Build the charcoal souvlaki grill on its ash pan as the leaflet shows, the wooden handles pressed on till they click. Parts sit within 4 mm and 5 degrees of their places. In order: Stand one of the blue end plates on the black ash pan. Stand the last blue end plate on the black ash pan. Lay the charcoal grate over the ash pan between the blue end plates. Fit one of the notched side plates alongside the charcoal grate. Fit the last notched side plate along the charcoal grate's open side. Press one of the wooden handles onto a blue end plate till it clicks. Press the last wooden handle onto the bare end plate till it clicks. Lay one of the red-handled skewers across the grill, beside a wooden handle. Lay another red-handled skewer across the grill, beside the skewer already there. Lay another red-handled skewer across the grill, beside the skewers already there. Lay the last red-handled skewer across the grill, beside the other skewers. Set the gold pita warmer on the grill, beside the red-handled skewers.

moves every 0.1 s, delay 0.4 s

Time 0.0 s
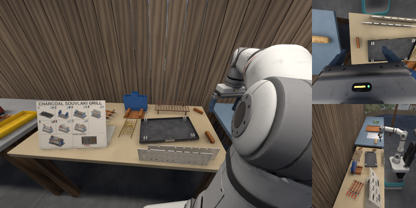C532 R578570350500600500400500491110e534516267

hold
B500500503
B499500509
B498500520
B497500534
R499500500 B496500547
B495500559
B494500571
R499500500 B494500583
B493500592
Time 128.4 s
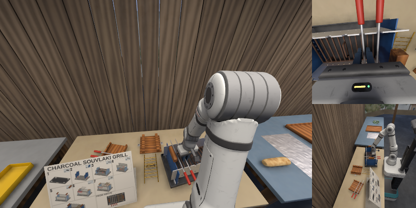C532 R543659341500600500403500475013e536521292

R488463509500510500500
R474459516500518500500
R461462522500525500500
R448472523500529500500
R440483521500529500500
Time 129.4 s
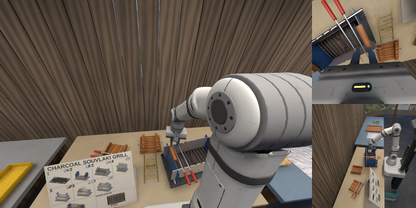C532 R516633352501600500404501528024e529518279

R436522510500523501500
R436524509501524501500
R436525510501524501500
R436525509500524500500
R437526510500524500500
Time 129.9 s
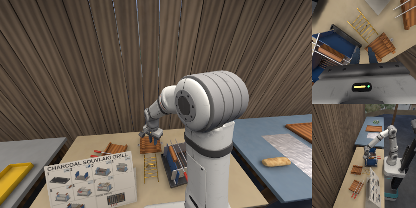C532 R486640357501600500421501561024e516522294

R437527510500524501500
R437528510501524501500
R437528509501524501500
R437528509501524501500
R438529509500524501500
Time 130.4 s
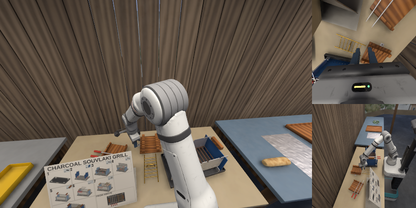C532 R451653361501600500456501590024e496534307

R440530510500523500500
R446529509500521500500
R455525507501517501500
R468519505501513501500
R480514503500508501500
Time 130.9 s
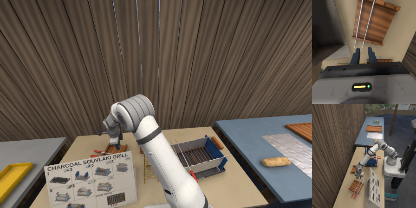C532 R423665365500600500492500600024e475552315

R489510502500505501500
R495507501
hold
R500501500500500500500
hold
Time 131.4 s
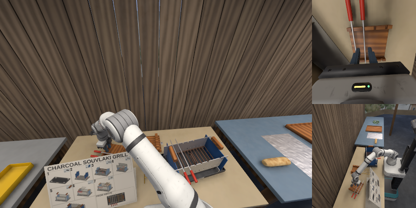C532 R405676368500600500516500599024e466566318

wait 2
R499510501
R499520502
R499530501
R499530501
R500525500
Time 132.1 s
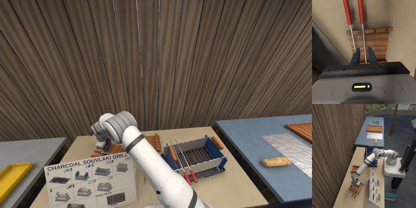C532 R405676368500600500517500599024e465567318

R500517500500500500476
R500509500
R500505500
hold
hold
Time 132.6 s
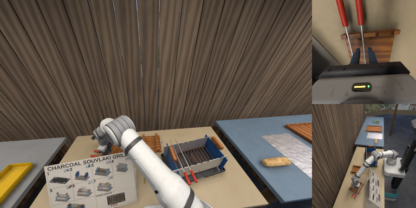C532 R405690369500600500517500599024e462575321

hold
hold
hold
R500490499
R502479499
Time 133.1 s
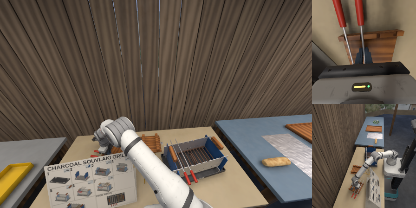C532 R404692369500600500517500599005e461576321

R511469499500496500500
R524466500500491500500
R539465500500485500500
R551465500500481500500
R558468499500479500500
R560470499500478500500
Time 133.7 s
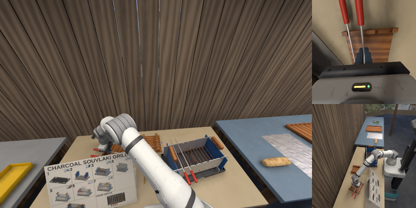C532 R409682368500600500511500599005e466567320

R560472498500477499500
R561472497500477499500
R561473496499477499500
R561473496499477500500
R560473495499477499500
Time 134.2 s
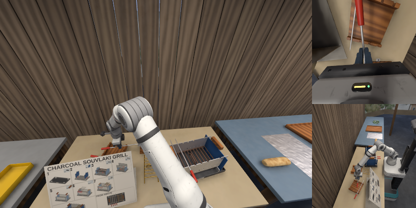C532 R436666368499600501475499597005e484546315

R560472494500478499500
R561473492500478499500
R561473491500478500500
R561475490500477500500
R561476489500477499500
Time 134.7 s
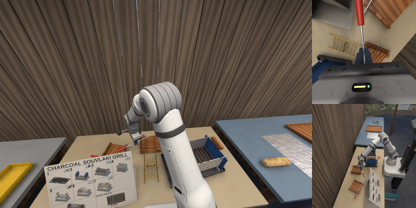C532 R466652366500600500440500580005e504531307

R562479488500477499500
R562481487499477499500
R563485485499477499500
R563490483500477499500
R563497481500477500500
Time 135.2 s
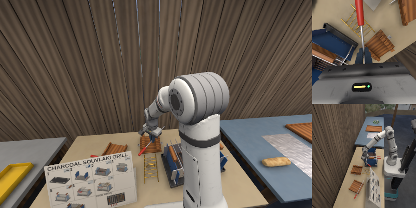C532 R497640361500600501414499551005e521521293

R563503480500478500500
R561511479500478499500
R558518479500478499500
R550523480500480499500
R540525484500483499500
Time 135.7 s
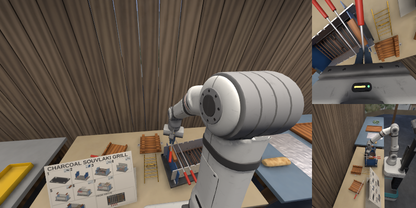C532 R531637351499600501400499510005e531518281

R527523489500487499500
R516520494499491499500
R507514498499494499500
R503510499
R501505499501498500500
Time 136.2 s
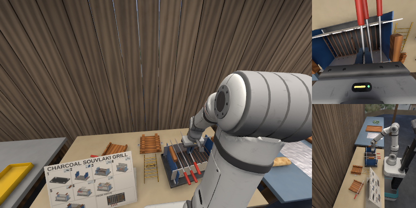C532 R551647343499600501402499482005e537518283

hold
R500499500500500500500
hold
hold
hold
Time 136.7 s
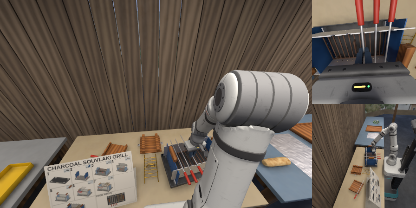C532 R553652342500600501403500475005e538519287

hold
R500506501
R500513502
R500516502
R500515501
R500511499
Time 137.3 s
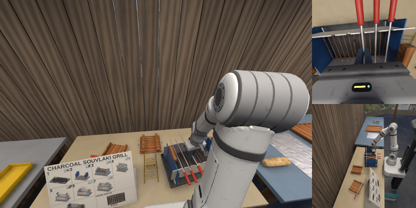C532 R553653343500600500403500476005e539520288

R500508499
R501504500
hold
hold
hold
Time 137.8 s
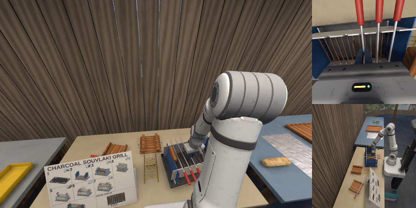C532 R553659343500600500403500476005e540522294

R500501500500500500510
R500501500500500500508
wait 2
R500497500
R500491500
R500485500
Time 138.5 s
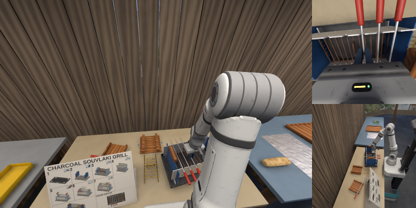C532 R553659343500600500403500476014e540522295

R500480500
R495475501500502500511
R486469503500505500500
R472466507500510500500
R458467511500516500500
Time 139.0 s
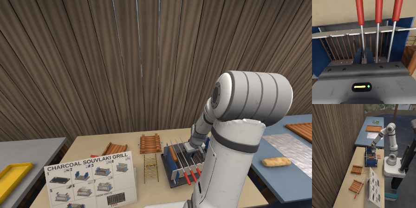C532 R553654343500600500403500476013e539520290

R446472514500521500500
R440479515499523500500
R437486515500524501500
R435493516500524501500
R434500516500524501500
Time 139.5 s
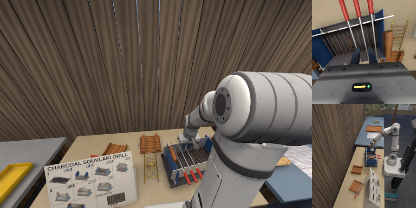C532 R537639347501600501400501496024e533517278

R434506515500524501500
R435511514500523501500
R435515512500523501500
R435518511500523500500
R435521510500523500500
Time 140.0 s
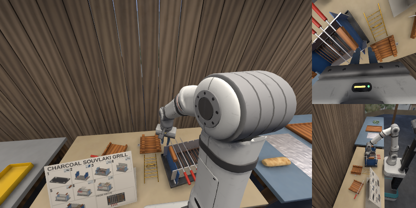C532 R505636354501600500407501537024e525519284

R436522508500523501500
R437524506500523501500
R437524505501524501500
R436525504501524501500
R436525503500524501500
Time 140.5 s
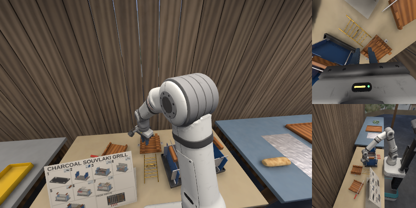C532 R473644359501600500428501570024e510525298

R436526501500523501500
R436526501500523500500
R437526499500524500500
R437527499500524501500
R438528499501523501500
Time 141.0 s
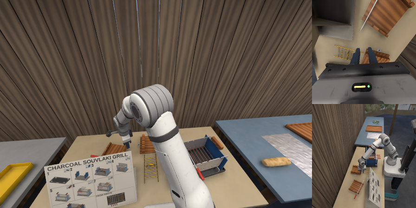C532 R438657361500600500465500594024e490537308

R442528498501521500500
R450525498500519500500
R462521499500515501500
R475516500500510501500
R486511499501505501500
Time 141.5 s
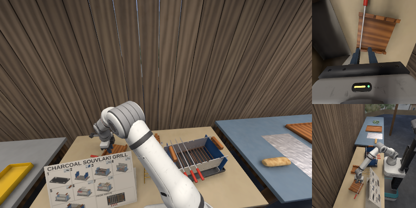C532 R408670360501600500503500600024e470555312

R493507499501503501500
R497504500
hold
hold
hold
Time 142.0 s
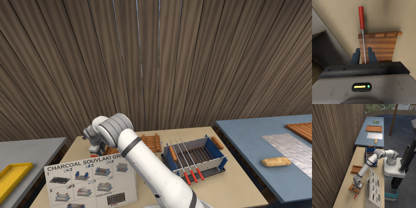C532 R398676359500600501517499599024e462566313

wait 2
R500510500
R499520500
R499530500
R499531500500499500500
R500526499
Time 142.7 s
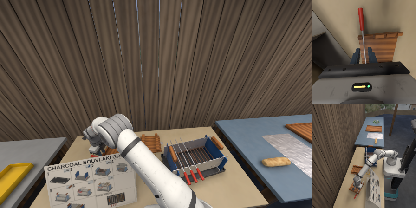C532 R398679360500600501517499599024e461567314

R500517500500500500476
R500509500
R501505500
hold
hold
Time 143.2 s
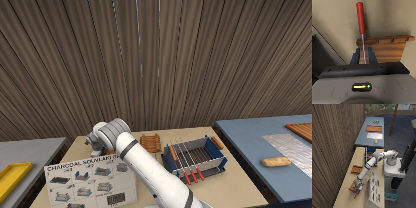C532 R398690359500600500516500599024e458575316

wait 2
R500491500
R502480500500499500500
R510468501500496500500
R522464502500493500500
R537462504500488500500
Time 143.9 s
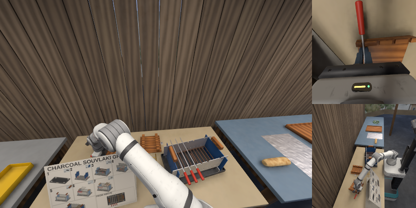C532 R398692359500600500517500599005e458575316

R549463504499484500500
R557465503499481500500
R559468502500480500500
R561471501500479499500
R561472500500479499500
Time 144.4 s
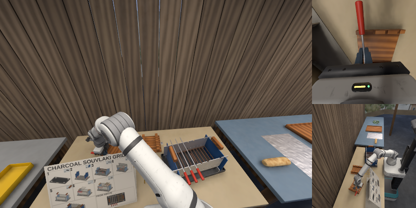C532 R408676361500600501504499600005e469558314

R562473499499479499500
R562474498500479499500
R562475496500479500500
R562475495500479500500
R563476494499479499500
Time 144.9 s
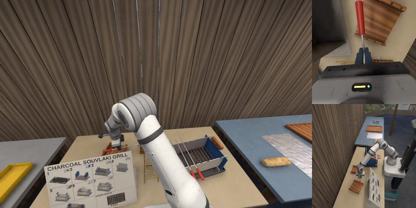C532 R441659361499600500466500594005e489539309

R563477493500478499500
R563479492500478499500
R563480491500478499500
R564481490500478499500
R564483490500478500500
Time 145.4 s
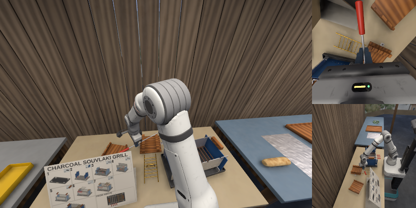C532 R472647359499600500434500575005e509526300

R565486489500478500500
R565489488499478499500
R565492488500478499500
R565495487500477499500
R566500487500477499500
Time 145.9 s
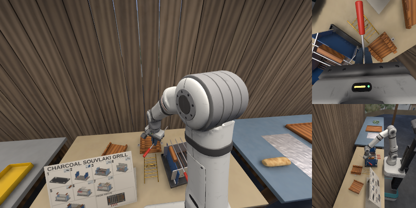C532 R501639355499600500413499549005e525519286

R566505486500477499500
R564511487500478499500
R562516486500479499500
R554521488500481499500
R545523490500484499500
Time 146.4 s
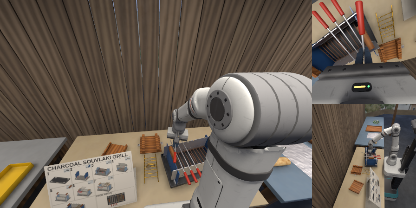C532 R534637348499600500401499512005e533517277

R530522493500489499500
R518519496500494499500
R509514499500497499500
R504509500
R502504500
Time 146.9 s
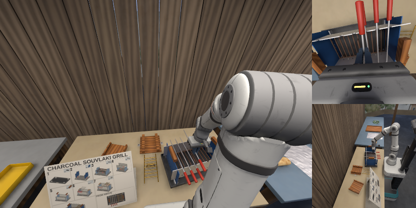C532 R560646342499600500402499480005e540519283

hold
R500500500
hold
hold
hold
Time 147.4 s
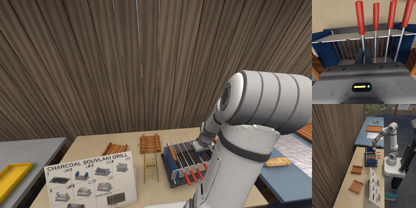C532 R564651341500600500403500476005e542520287

hold
R501506499
R501513499
R501517499
R500515500
R500512499
R500508499
R500504500
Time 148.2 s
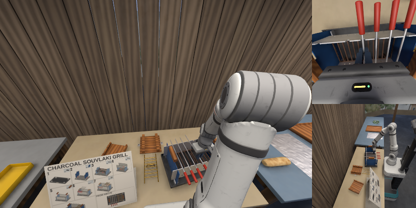C532 R564656341500600500403500476005e543521291

hold
hold
hold
R500500500
hold
hold
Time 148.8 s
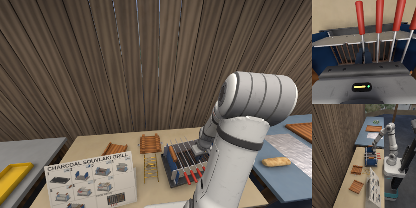C532 R564659341500600500403500476005e545522294

hold
R500500500500500500510
R500500500500500500508
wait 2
R500498500
R500494500
R500488500
R500482499
R498477501500502500515
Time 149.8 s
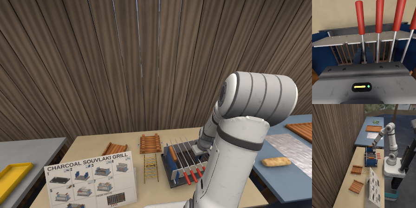C532 R564659341500600500403500476013e545522293

R493470505500507500500
R485467511500515500500
R475468518500523500500
R468473524499528500500
R463479529499530500500
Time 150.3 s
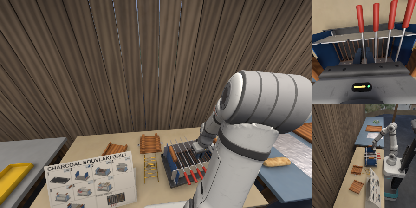C532 R562647342500600500402500482024e541519285

R459485533500530501500
R455492537500530501500
R452498540500528500500
R450504541500526500500
R448511537501524500500
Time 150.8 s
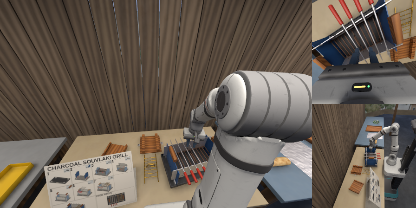C532 R547636353501600500403501525028e535518282

R446518530501524501500
R446526520500525501500
R448533505500527501500
R452538488501527500500
R458540472501527500500
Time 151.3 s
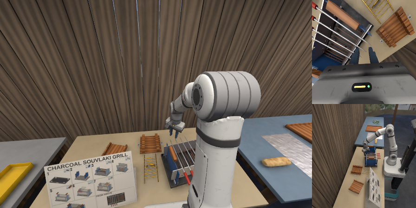C532 R519640373500600500427501568028e528523298

R464540463500526500500
R470539459500525501500
R475537459500522501500
R481531462500518500500
R487525470500513500500
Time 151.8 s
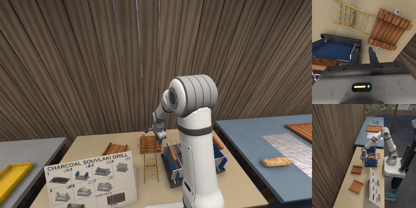C532 R497659363501600499464501593028e517528307

R492519480500509500500
R495513489500505501500
R497508495500503501500
R499505497
hold
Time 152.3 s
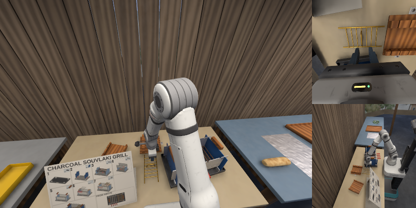C532 R489672348500600500488500599028e509531309

hold
hold
hold
hold
R497509501
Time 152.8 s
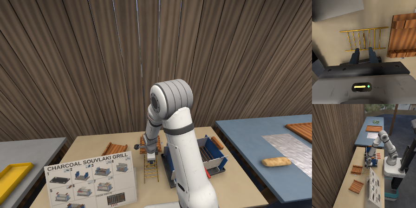C532 R489675347499600500490500600028e507532311

R494520501
R494530501
R497533501
R500527500
R500519500500500500472
R500510500
R500505500
hold
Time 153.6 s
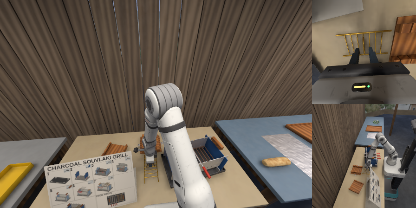C532 R487688347500600499490501600028e501541321

hold
hold
hold
hold
hold
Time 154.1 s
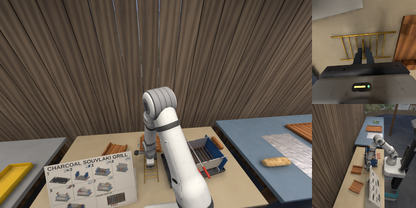C532 R487691347500600499490501600006e500543323

R500490499
R500480499
R501466501
R502457504
R504446509
R507440512
R510436515
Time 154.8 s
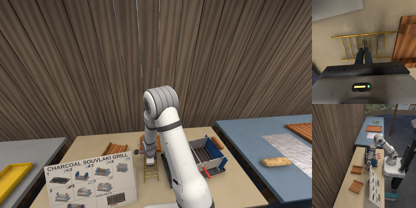C532 R487684347500600500490500600005e503538318

R512437516
R517438517
R522441516500499500500
R532445514
R541453510500499499500
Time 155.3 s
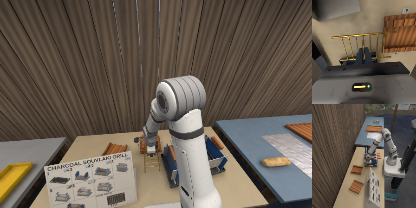C532 R491654353499600500490500600005e516524298

R552466505500498499500
R559479502
R565492499500498500500
R566500497500497500500
R566506497500496499500
